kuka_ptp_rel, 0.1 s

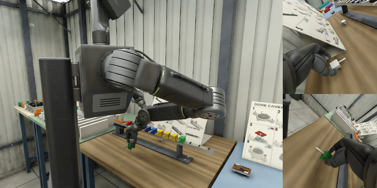R joints 70 12 -117 120 51 -38 9, 204 94 59, 0 0 -100, -36 93 0, 9, tips 13 25 104, 13 56 105, 6 37 55, -8 33 50, -18 33 45. L joints 64 64 -99 54 145 -63 -90, 459 448 46, -18 -11 -98, -52 85 0, 27, tips 13 -12 104, 13 -66 105, 5 -37 62, -8 -34 56, -18 -33 49. Torso joints 833. Base. Camera -86 -640 454, 42 89 -17, 90 -43 -1

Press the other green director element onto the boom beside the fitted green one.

R: PTP_REL {A1 4.62, A2 2.22, A3 0.53, A4 1.86, A5 6.15, A6 1.15, A7 -3.33}
R: GRIP(0.0)
R: SET_middle({middle_x 0.0, middle_y 0.5, middle_z -1.5})
R: SET_ring({ring_x 0.1, ring_y 0.4, ring_z -1.4})
L: GRIP(27.2)
